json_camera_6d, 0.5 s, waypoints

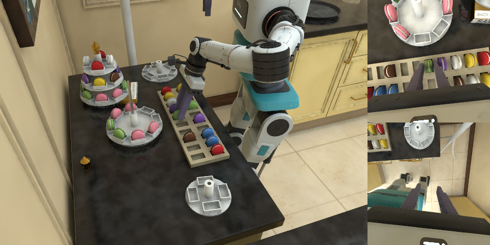R 101 -492 1303, 0 77 64, -10 -63 77, 50. L -16 -35 1088, -29 80 53, -31 -60 73, 31. Base. Camera 707, -1 -77 -64
{"right": {"position": [0.101, -0.492, 1.303], "rotation": [-0.995, 0.068, -0.075, -0.102, -0.635, 0.766], "gripper": 0.050}, "left": {"position": [-0.016, -0.035, 1.088], "rotation": [-0.907, -0.046, -0.420, -0.310, -0.604, 0.735], "gripper": 0.031}, "base": [0.000, 0.000, 0.000]}

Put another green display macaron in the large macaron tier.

{"right": {"position": [0.101, -0.491, 1.304], "rotation": [-0.995, 0.068, -0.075, -0.101, -0.635, 0.766], "gripper": 0.050}, "left": {"position": [-0.016, -0.034, 1.089], "rotation": [-0.905, -0.044, -0.422, -0.313, -0.604, 0.733], "gripper": 0.017}, "base": [-0.001, 0.000, 0.000]}
